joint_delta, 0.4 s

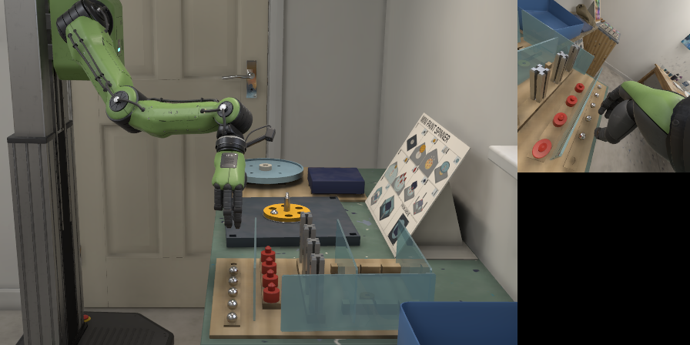R joints 37 44 53 -83 68, 502 -644 137, 0 0 -100, -5 -100 0, 27, tips 15 26 124, 23 68 125, 6 68 125, -10 40 66. Torso joints 734. Base. Camera 597 -2056 627, -3 96 -27, 100 4 1

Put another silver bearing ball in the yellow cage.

R501502501499498501t500500500i501501500m500500500r500500500 T485 B500500500
